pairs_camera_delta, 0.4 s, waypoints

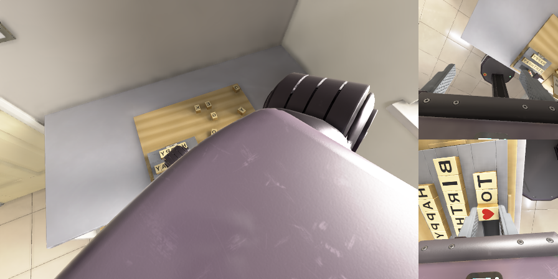R -103 130 724, -5 34 94, 38 88 -30, 33. L -500 3 240, 0 45 90, 64 -69 34, 110. Base. Head -50 64. Camera 759, 0 -44 -90

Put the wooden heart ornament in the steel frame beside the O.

R: position x=+1 y=+2 z=+8 rotation rx=-3.0 ry=+1.1 rz=-1.1 grip=-13 | L: position x=+0 y=+0 z=+0 rotation rx=+0.0 ry=+0.0 rz=+0.0 | base forward=+0 left=+0 turn_left=+0.0 | head pan=+0.1 tilt=+0.0
